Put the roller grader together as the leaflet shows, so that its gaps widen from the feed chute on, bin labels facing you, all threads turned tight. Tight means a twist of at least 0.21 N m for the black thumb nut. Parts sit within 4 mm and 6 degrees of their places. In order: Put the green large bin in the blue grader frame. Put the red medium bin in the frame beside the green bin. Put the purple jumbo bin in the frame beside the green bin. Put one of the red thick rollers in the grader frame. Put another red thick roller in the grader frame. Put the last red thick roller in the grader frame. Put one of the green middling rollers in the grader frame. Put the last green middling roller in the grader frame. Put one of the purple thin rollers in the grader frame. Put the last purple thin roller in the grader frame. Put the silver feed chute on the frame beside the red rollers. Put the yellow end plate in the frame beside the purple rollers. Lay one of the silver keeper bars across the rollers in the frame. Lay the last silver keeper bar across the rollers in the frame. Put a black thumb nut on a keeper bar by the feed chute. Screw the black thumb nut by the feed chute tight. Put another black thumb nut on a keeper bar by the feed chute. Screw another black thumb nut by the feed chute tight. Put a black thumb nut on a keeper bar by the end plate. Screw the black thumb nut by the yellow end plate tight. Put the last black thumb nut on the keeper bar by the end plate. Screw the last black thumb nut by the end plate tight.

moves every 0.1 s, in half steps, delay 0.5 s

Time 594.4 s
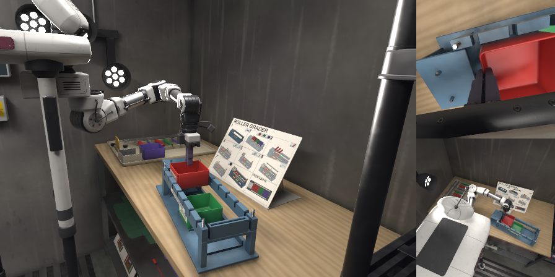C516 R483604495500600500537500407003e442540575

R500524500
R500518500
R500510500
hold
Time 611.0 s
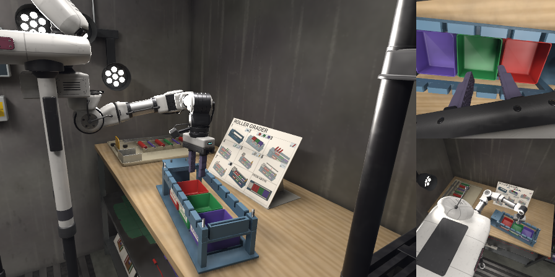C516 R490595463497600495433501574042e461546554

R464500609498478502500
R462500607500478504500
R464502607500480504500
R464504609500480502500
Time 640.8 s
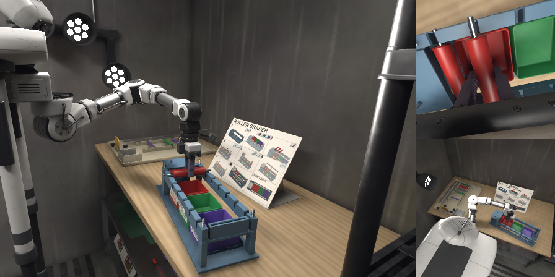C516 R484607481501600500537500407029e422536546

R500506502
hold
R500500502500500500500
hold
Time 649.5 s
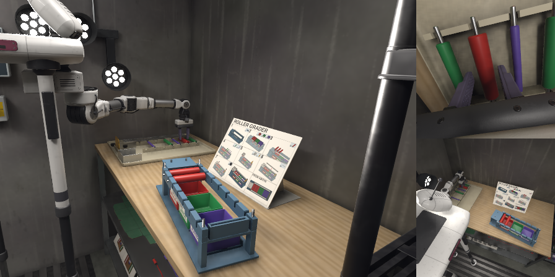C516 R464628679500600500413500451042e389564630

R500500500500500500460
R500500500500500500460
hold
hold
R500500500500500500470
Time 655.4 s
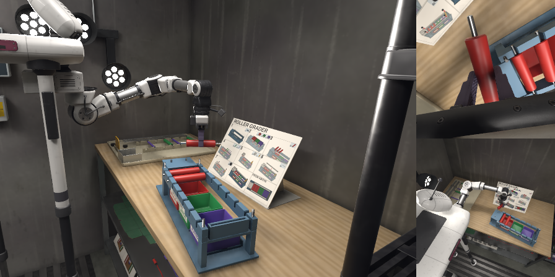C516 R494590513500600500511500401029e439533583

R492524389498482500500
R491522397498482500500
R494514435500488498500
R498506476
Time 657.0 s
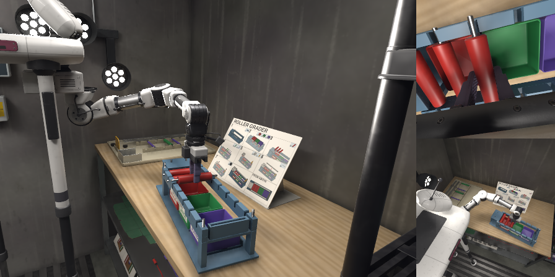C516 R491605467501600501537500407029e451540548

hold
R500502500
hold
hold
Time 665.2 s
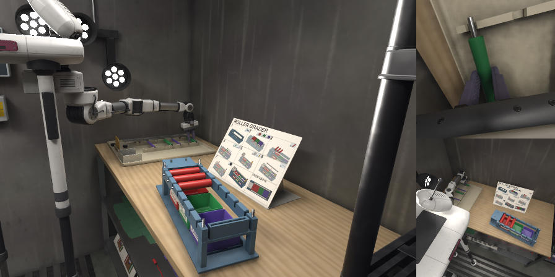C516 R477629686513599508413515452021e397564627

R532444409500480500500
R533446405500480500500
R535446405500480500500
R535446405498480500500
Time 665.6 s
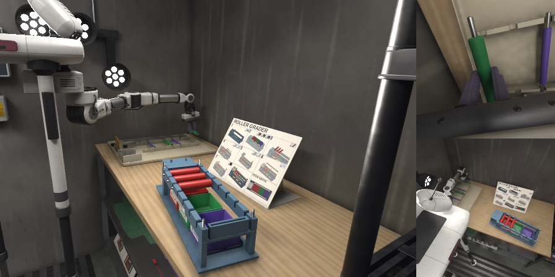C516 R479612679512599509416515448021e394555628

R533446405498480500500
R533446405500480500500
R535446403500480502500e532470479
R535446403498482502500
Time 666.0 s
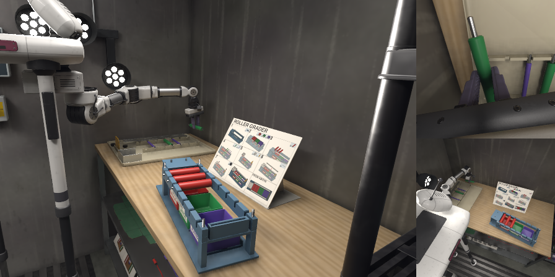C516 R486601660511599511424516437021e393547628

R535446405500482500500
R533446405500480500500
R533446405500480500500
R533448403500480500500
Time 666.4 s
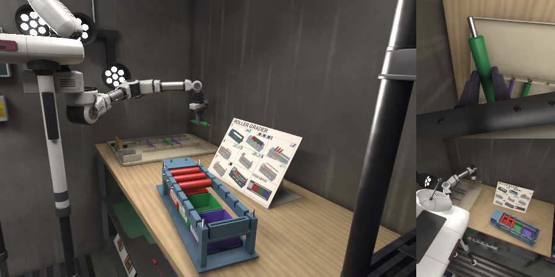C516 R493589640509599512435516426021e398539624

R531452400500480500500
R527454398498480500500
R522462396500478500500
R518470391500478500500
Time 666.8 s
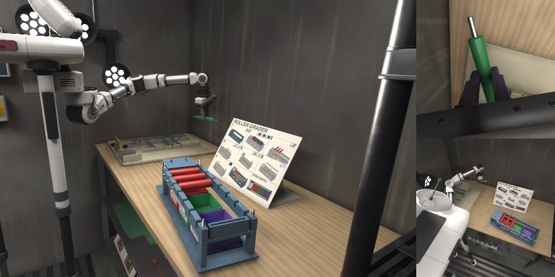C516 R500578619508599513446515417021e406532618

R512480389500478500500
R506488388500478500500
R498500387500478500500
R492508385500478500500
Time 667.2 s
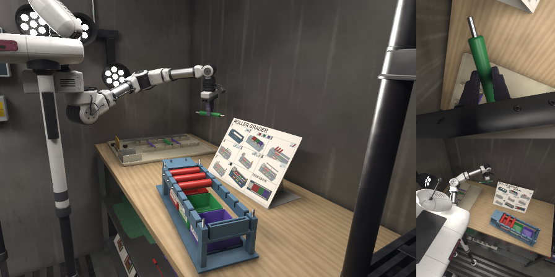C516 R506569598506599514459515410021e415526609

R486518386498478500500
R482526390498480500500
R478534394500480500500
R473538395500480500500
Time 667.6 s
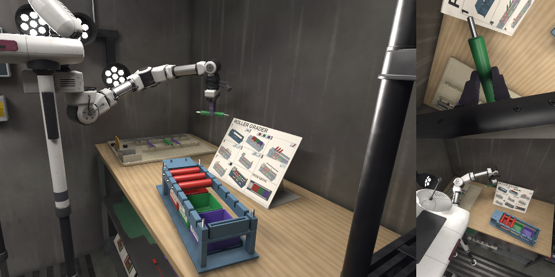C516 R507566575503599516474516405021e423523600

R471538397500480500500
R471540397500480500500
R471542397500480500500
R471542397498480500500
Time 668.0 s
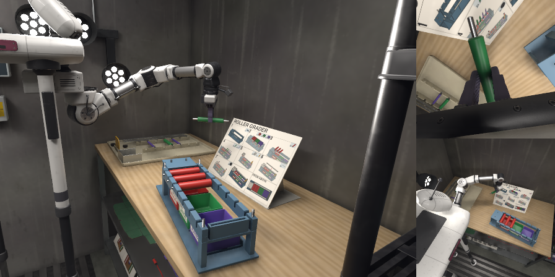C516 R503572551501599516490516402021e428522593

R471540397498480500500
R471540397500480500500
R469540395500482500500
R469542395500482500500
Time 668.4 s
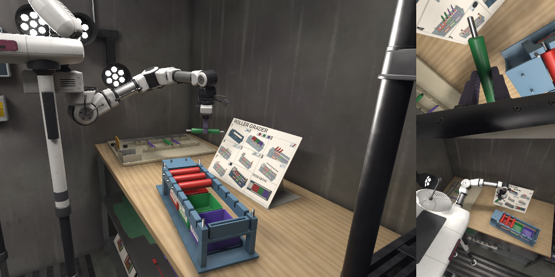C516 R497580530499599516504516401021e434523585

R471542397500480500500
R471540397498480500500
R471540397498480500500
R473538403500482500500
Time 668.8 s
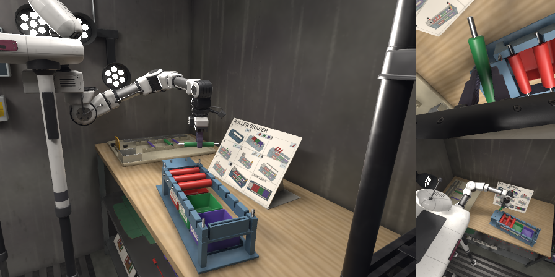C516 R491589508497599516518516403021e441526573

R482524438500488500500
R494508477
hold
hold
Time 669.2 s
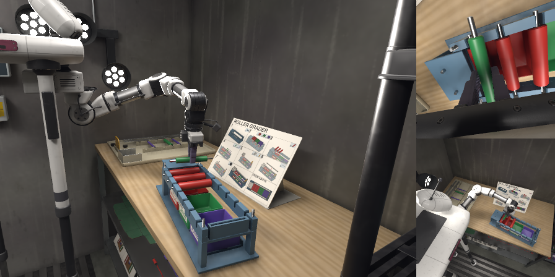C516 R485598487495599515532516407021e447530558

B500499500
B500495500
B499487500
B499478500
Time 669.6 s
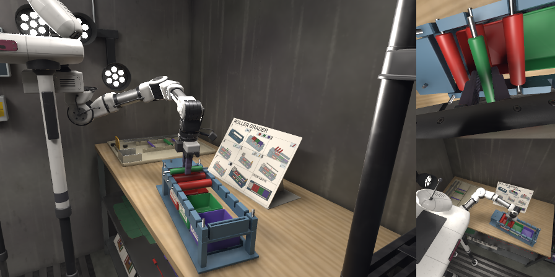C516 R483601479494599515537516408021e448532551

B499470500
B499465500
B499463500
B499464500
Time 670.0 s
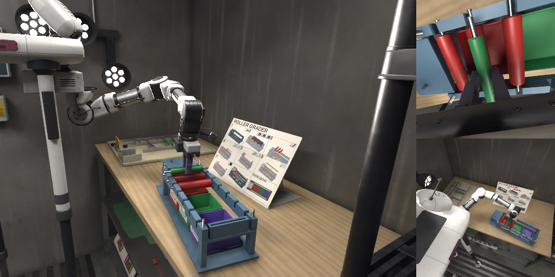C516 R484601477494599514537515408021e449532550

B499467500
B499472500
B499479500
B499489500
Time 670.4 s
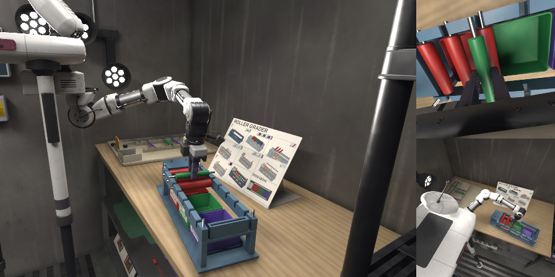C516 R490601465494599515537516408021e456532538

hold
R498498502
hold
hold
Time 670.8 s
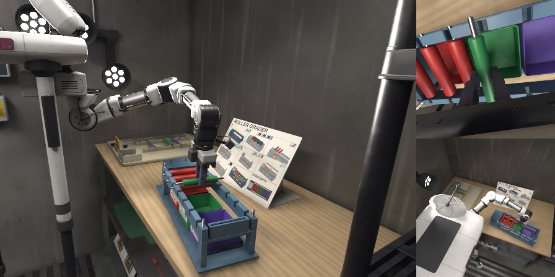C516 R497601454494599515537516408021e462532527

hold
hold
hold
R500510500
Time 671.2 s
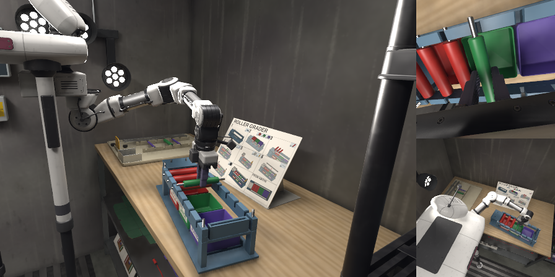C516 R496601454494599514537516408021e462532527

R498518500500500498500
R498522500
R500518500
R500516500
R500514500
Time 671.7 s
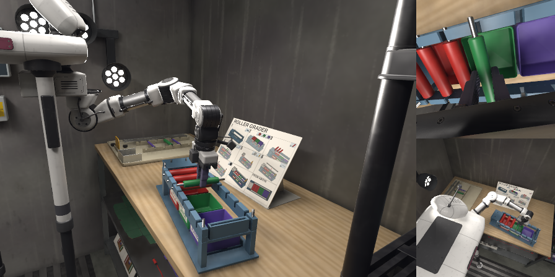C516 R497601454494599515537516408021e462532526

R500514500
R500516500
R500516500
R500514500
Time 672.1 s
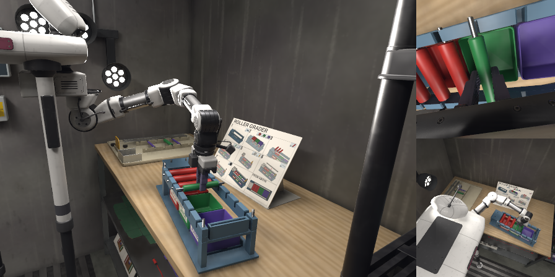C516 R496606454495599515537515408021e463534526

R500508500
hold
hold
R500502500500500500510
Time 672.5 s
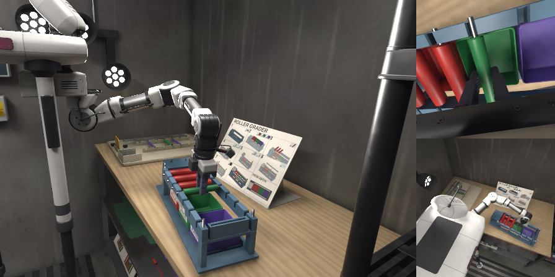C516 R496609454495599515537515408021e463536526

hold
hold
hold
hold
hold
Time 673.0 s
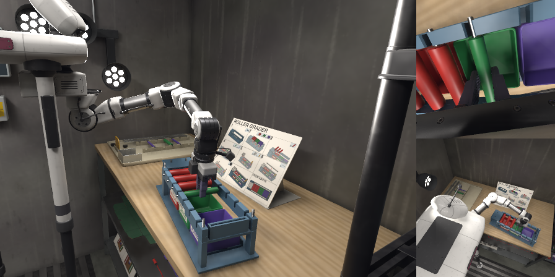C516 R496611454495599515537515408021e464536526

R498478500
R498444504
R494428522500504498503
R487438549500510498500
R481460577498516500500e482494585
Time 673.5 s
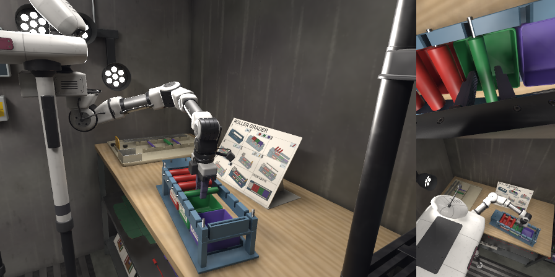C516 R496611454495599515537515408031e464536526

R477476596498518502500e476506604
R474486606498520500500e466502609
R472488610498520500500
R470490610498520500500
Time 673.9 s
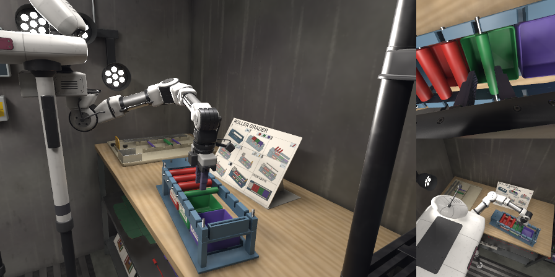C516 R495600456496599515535515408031e461529532

R472492610500520500500
R472496608500518500500
R472498608500516500500
R472500610498518502500
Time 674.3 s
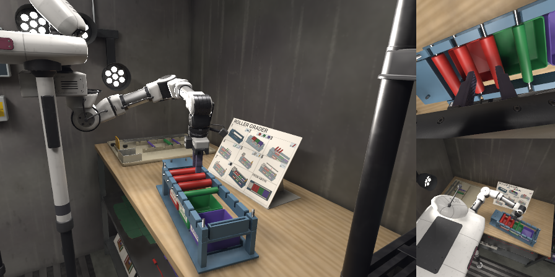C516 R490595476498599513522513403034e454529554

R472504610498520502500
R472506610500522502500
R470510608500526502500
R470512608498526502500
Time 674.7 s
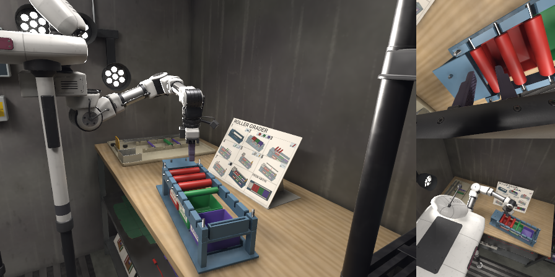C516 R484594499500599512509512401034e440529574

R470514610498524502500
R472514610500522502500
R470516608500520502500
R470516606500520502500
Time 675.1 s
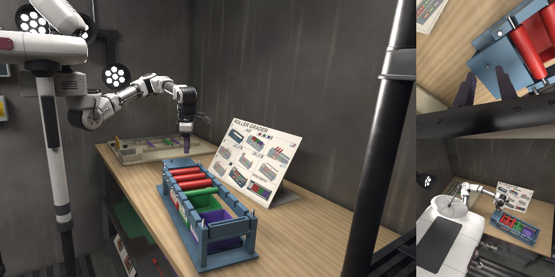C516 R478595522501599511494511401034e422532591

R470516608500520502500e407514524
R472516608500520502500
R470516608500520502500
R470516608498522502500
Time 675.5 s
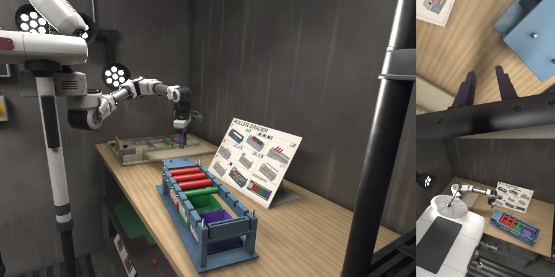C516 R472597545502600508476509403034e402538602

R470514610498522502500
R470514608500520502500
R470516606500520502500
R470516608500522502500
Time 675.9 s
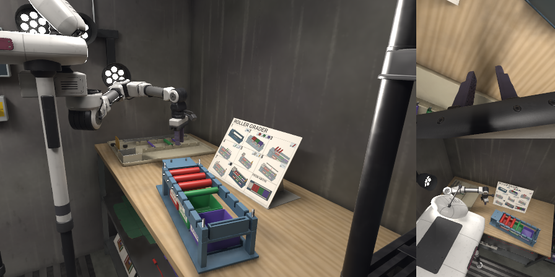C516 R466601567502600507462507408034e383542606

R468516608498522502500
R468516608498520502500
R470516606500520500500
R470516606500522500500
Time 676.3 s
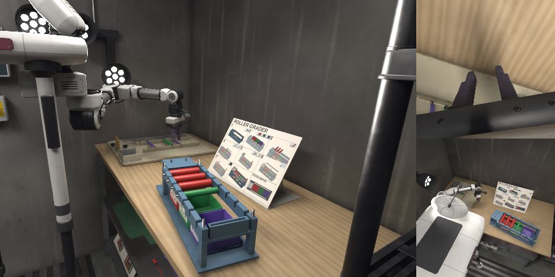C516 R460604590502600505449505414034e370547607

R470516608500522502500
R470516608498520502500
R470516606498520502500
R470516606498522502500
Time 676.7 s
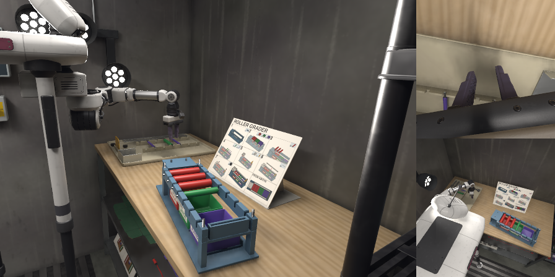C516 R454607612501600503436503423034e362551607

R472516606500522500500
R472516606500522500500
R470516606500520502500
R478514582500516502500
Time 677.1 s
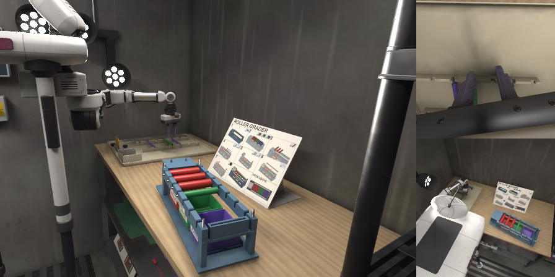C516 R447611635501600501425502434034e361554607

R490508541
hold
hold
hold
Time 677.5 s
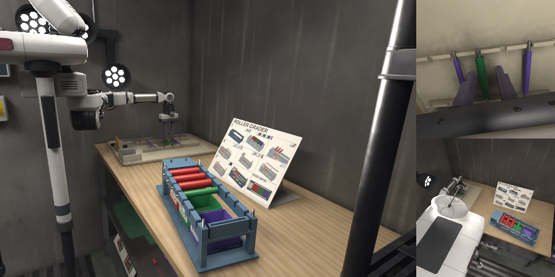C516 R441614657500600500416500446034e367556608

hold
R502498500
R502498502
hold
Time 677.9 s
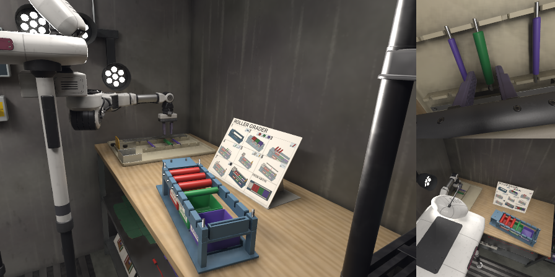C516 R439615665500600500413499451034e369557608

hold
hold
R502522498500502500500
R502542498
R502550496
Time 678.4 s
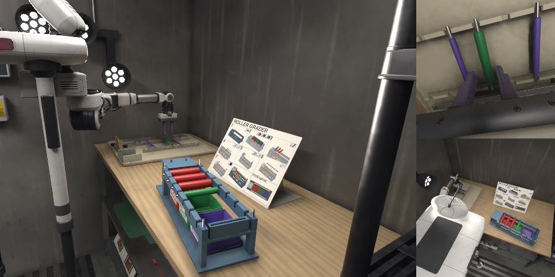C516 R439615666500600500413500451034e370557608

R502546496
R500540498
R500536500
R500532500
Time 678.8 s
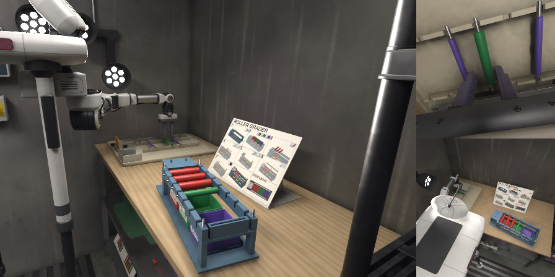C516 R440619666499600500413500452034e370559609

R500528500
R500518500
hold
hold
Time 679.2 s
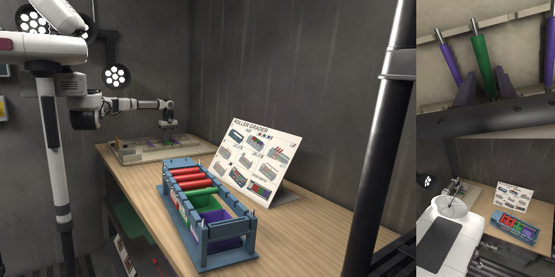C516 R440628665499600500412499452034e370563609

R500500500500500498466
hold
R498500500500500500500
R500500500
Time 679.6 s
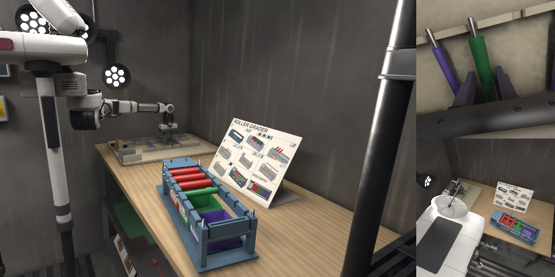C516 R440632665500600500412500452034e370565609

hold
hold
hold
hold
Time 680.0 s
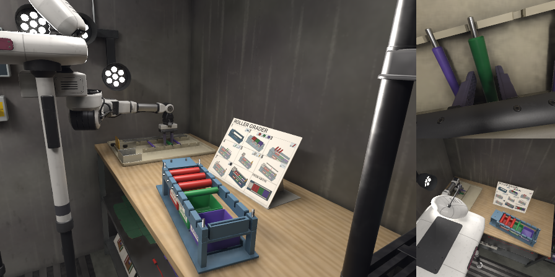C516 R440632665500600500412500452032e370565608

R500460500
R500424496
R506412478500498500500
R512428457500494500500
R520448430500486500500e472478495
R524462410500482500500
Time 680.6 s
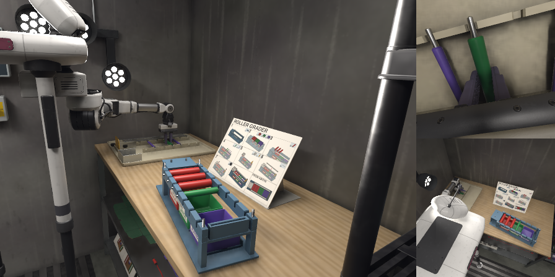C516 R440632665500600500412500452021e370564608

R530472396498480500500
R530472392498480500500
R530472390498480500500
R530472390500480500500
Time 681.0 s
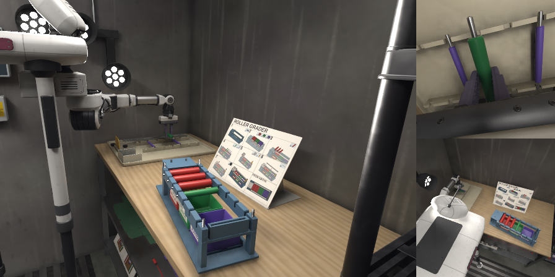C516 R441616659500600500414500449021e366556608

R532472390500478500500
R532472388498478500500
R532472388498480500500
R530472390498480500500
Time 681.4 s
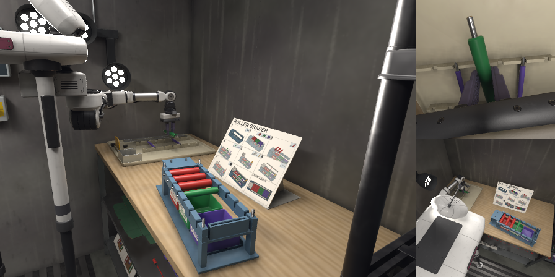C516 R447609637500600501422500437021e362552607

R532472390498480500500
R532472390498480500500
R532472390500480500500e546478500
R530474390500480500500
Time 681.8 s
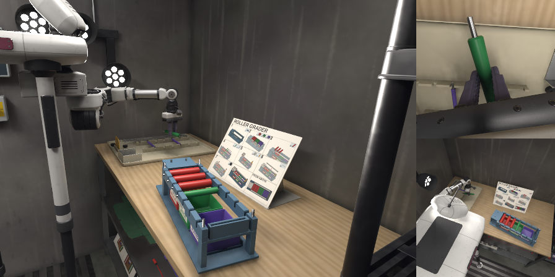C516 R454604614500600501433501426021e364548607

R530476390498480500500
R532478388498480500500
R532482388498480500500
R532484386498480500500
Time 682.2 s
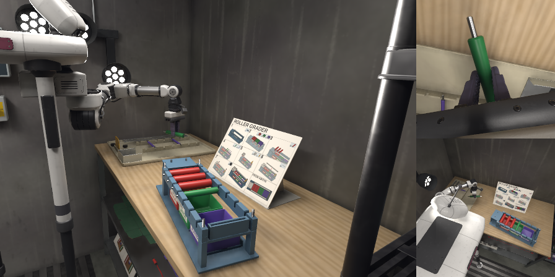C516 R460598591500600500444500417021e372542607

R530488386498478500500
R530492388500478500500
R532494388500480500500
R532496388498480500500e595500467
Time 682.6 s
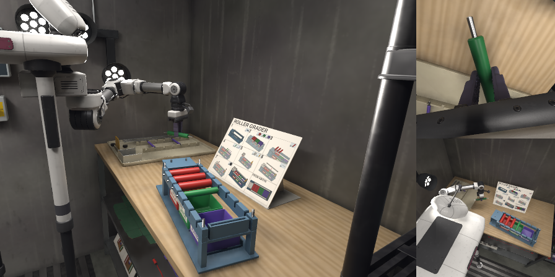C516 R466593568500600500457500410021e386536605

R530500386498480500500e599520467
R530506386498480500500e598512457
R532508388500480498500e594492442
R532510388500480498500
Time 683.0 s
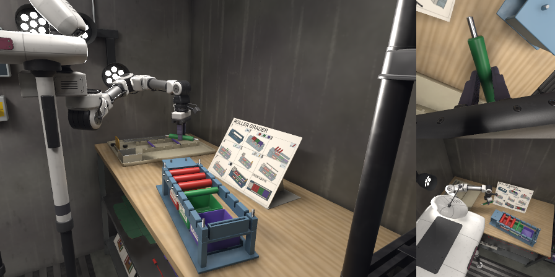C516 R472591545500600501472500404021e404530599

R530510388500480500500
R530510388498480500500e589522430
R530510388498480500500e585532425
R530512388498480500500e578520415
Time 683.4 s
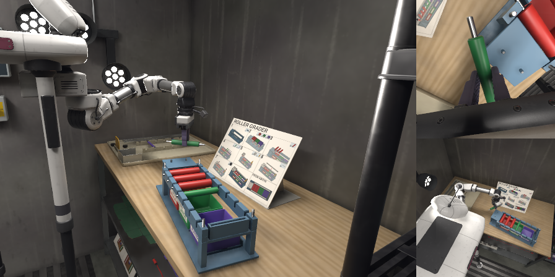C516 R479592521499600500486500401021e424531589

R530510388500480500500e566504410
R530510386500480498500
R530512388500480498500
R530510388498480500500
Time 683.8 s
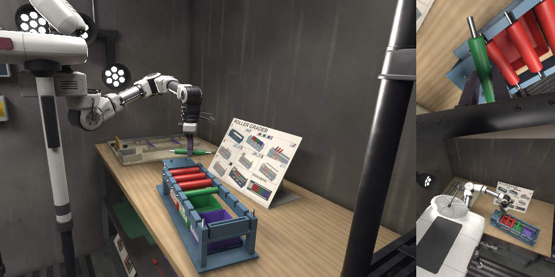C516 R485594498500600500501500400021e443533574

R530510388498480500500
R530512388500480500500
R530512388500480500500
R528510396498480500500
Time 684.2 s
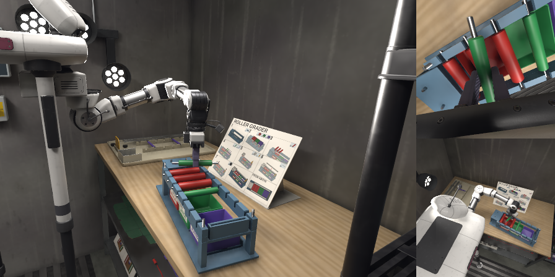C516 R492596474500600501516501401021e456534553

R518506435498488498500
R508502477
hold
hold
